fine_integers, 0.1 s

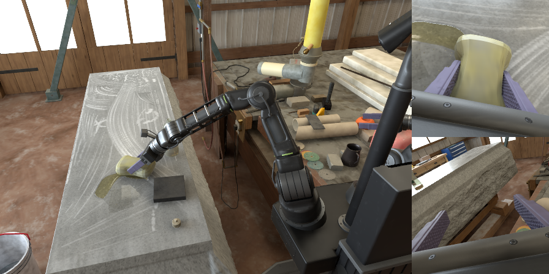R 352 -284 361, 68 70 -24, 70 -71 -10, 110. L 409 722 267, 29 65 -70, 91 -42 -1, 66. Camera -607 652 1052, 81 -18 -56, -23 -97 -1
35230,-28386,36126,-19941,-7236,-14966,11000,40851,72222,26726,-21588,-13720,-8992,6587

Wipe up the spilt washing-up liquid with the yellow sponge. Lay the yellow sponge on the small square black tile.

35202,-28365,36130,-19925,-7247,-14977,11000,40082,72525,25665,-21590,-13720,-9030,6522
